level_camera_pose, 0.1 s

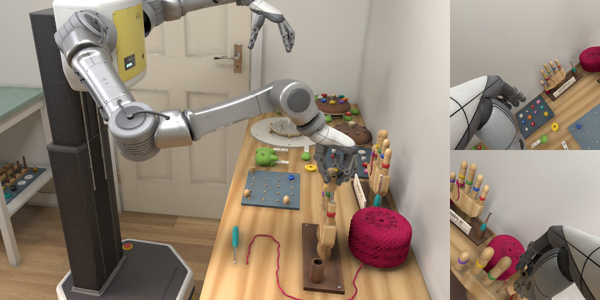R 255 493 885, 2 100 0, 100 -2 2, 10, tips 16 37 134, 26 65 135, 7 62 135, -12 47 60. L 141 292 1376, 0 100 0, -98 0 22, 104, tips 9 10 133, 25 -112 135, 6 -113 135, -11 -113 131. Base. Camera 731, 0 43 90, 100 0 0
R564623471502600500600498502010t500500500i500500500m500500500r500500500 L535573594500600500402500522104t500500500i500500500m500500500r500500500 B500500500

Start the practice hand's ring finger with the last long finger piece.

R564630471502600500600498502000t498513496i498493498m500494498r500499500
